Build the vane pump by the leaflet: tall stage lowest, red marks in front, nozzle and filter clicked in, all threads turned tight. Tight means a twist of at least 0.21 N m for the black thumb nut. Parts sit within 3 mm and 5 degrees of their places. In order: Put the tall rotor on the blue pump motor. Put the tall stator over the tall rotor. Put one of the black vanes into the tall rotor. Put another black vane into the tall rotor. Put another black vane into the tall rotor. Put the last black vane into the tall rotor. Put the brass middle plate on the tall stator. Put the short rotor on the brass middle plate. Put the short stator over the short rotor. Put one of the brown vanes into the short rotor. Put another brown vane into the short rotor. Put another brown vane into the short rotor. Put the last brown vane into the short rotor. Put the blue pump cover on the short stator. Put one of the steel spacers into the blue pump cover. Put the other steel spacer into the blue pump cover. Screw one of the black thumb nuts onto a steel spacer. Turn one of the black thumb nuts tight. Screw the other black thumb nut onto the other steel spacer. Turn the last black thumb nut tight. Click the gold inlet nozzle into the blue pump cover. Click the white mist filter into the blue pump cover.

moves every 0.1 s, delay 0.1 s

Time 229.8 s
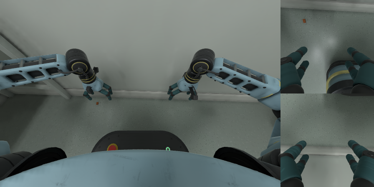C556 R554604320500600500400500500092t519446631i519554631m481554631r481446631e616557276 L446604320500600500600500500088t518552631i519448631m481447631r481552631e384538278 E500557

hold
hold
hold
hold
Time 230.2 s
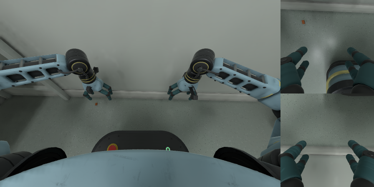C556 R554604320500600500400500500092t519446631i519554631m481554631r481446631e616557277 L447604320500600500600500500088t518552631i519448631m481447631r481552631e384538278 E500557

Lt500502500i500498500m500499500r500502500
Lt500506501i500494501m500495501r500506501
Lt500510501i500490501m500490501r500511501
Lt500512500i500488500m500488500r500512500
Li500491499
hold
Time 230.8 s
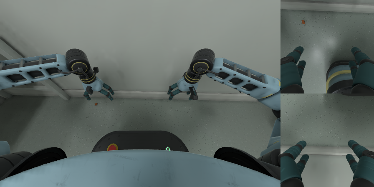C556 R554604320500600500400500500092t519446631i519554631m481554631r481446631e616557277 L447604320500600500600500500110t518563631i519437632m481437632r481563632e384538278 E500557

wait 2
L498502500t500497500i500503500m500504500r500496500
L497505501t500488500i500512500m500512500r500488500
L494510502t500488500m500512500r500488500
L492514503500499500500t500488500i500511500m500511500r500489500
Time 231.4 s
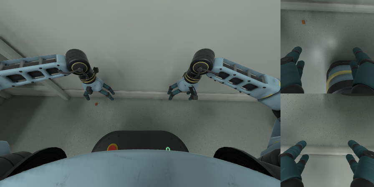C556 R554604320500600500400500500092t519446631i519554631m481554631r481446631e616557277 L446605320500600500600500500109t518562631i519438631m481438631r481562631e384538278 E500557

L488518504t500489500i500511500m500511500r500489500
L486522505t500488496i500511498m500511498r500489498
L484526506500499500500t500488491i500511494m500511494r500489494
L482529507500498500500t500485484i500512487m500512487r500488487
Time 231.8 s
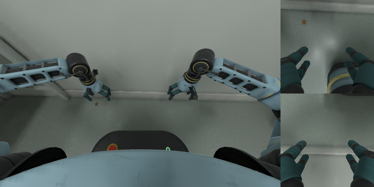C556 R554604320500600500400500500092t519446631i519554631m481554631r481446631e616557277 L443610321500600500600500500079t518547631i519452631m481452631r481548631e383540277 E500557

L482530507t500485484i500516483m500516483r500484483
L481531508501498500500t501488488i500514485m500514485r500486485
L481531507501498500500t500491492i500511489m500511489r500489489
L481531507t500493496i500509493m500509493r500491493
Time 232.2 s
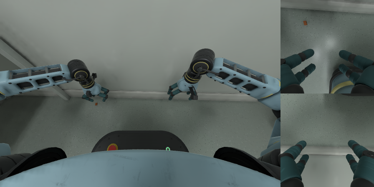C556 R554604320500600500400500500092t519446631i519554631m481554631r481446631e616557277 L438619324500600499600500502044t519529613i519468617m481469616r481531617e382543276 E500557

L481531507501498500500t500498498i500507496m500507496r500493496
L481531507501498500500t500498499i500502498m500502498r500498498
L481531507500497501500i500502499m500502499r500499499
L480531508r500499499
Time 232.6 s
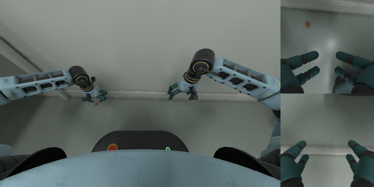C556 R554604320500600500400500500092t519446631i519554631m481554631r481446631e616557277 L432629326501600500600500504031t519523609i519477610m481477610r481523610e382547275 E500557

L481531508500498500500t500499500i500502499e503505505
L481531508501498500500e503507504
L481531507501498500500e503508504
L480531507501497500500e504510505
